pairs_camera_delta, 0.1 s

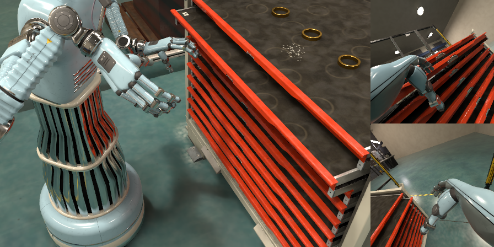R -59 -99 957, 66 8 75, 46 74 -48, 108, tips 16 23 126, 25 155 127, 7 155 127, -11 156 122, -28 156 103. L -11 -244 1620, 64 66 39, -73 38 57, 108, tips 16 -23 126, 25 -155 127, 6 -155 127, -11 -156 122, -28 -156 103. Camera 1700, -1 -75 -66

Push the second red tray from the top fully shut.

R: position x=+0 y=+0 z=+0 | L: position x=+10 y=-4 z=+3 index index_x=+0 index_y=+0 index_z=+0
